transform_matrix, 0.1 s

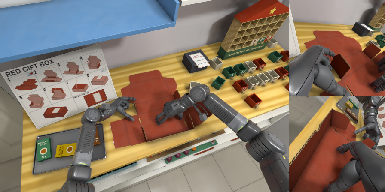R 532 -106 15, 2 3 -100, 1 100 3, 96, tips 15 -12 123, 24 106 124, 6 106 125, -10 40 66, -22 39 60. L 623 63 36, -22 -82 -53, -97 26 0, 71, tips 15 12 123, 15 -106 124, 6 -43 74, -10 -40 66, -21 -39 60. Base. Camera 188 117 795, 55 -14 -83, -22 -97 2
right matrix: -1.000 0.007 0.017 0.532 0.008 0.999 0.032 -0.106 -0.017 0.032 -0.999 0.015; gripper: 0.096; thumb: 0.015 -0.012 0.123; index: 0.024 0.106 0.124; middle: 0.006 0.106 0.125; ring: -0.010 0.040 0.066; little: -0.022 0.039 0.060
left matrix: -0.136 -0.966 -0.220 0.623 -0.511 0.259 -0.819 0.063 0.848 0.001 -0.529 0.036; gripper: 0.071; thumb: 0.015 0.012 0.123; index: 0.015 -0.106 0.124; middle: 0.006 -0.043 0.074; ring: -0.010 -0.040 0.066; little: -0.021 -0.039 0.060
base: 0.000 0.000 0.000

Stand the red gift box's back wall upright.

right matrix: -1.000 0.010 0.000 0.530 0.010 1.000 -0.005 -0.106 0.000 -0.005 -1.000 -0.004; thumb: 0.015 -0.008 0.123; middle: 0.002 0.110 0.125; ring: -0.010 0.041 0.066; little: -0.021 0.039 0.059
left matrix: -0.124 -0.968 -0.218 0.610 -0.507 0.251 -0.825 0.058 0.853 0.008 -0.522 0.033; gripper: 0.072; thumb: 0.016 0.012 0.123; index: 0.015 -0.106 0.123; middle: 0.006 -0.044 0.074
